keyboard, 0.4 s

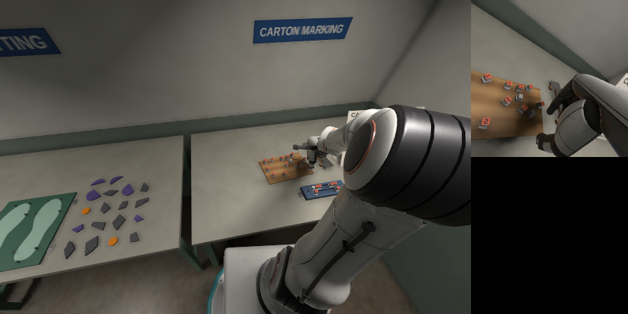R 370 629 542, 13 99 -2, 24 -1 97, 28, tips 21 32 177, 21 100 178, 9 62 106, -14 57 94, -31 56 85. Base. Camera 729, 0 74 67, 100 0 0

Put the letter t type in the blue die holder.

> a17 f6 w14 e3 l1
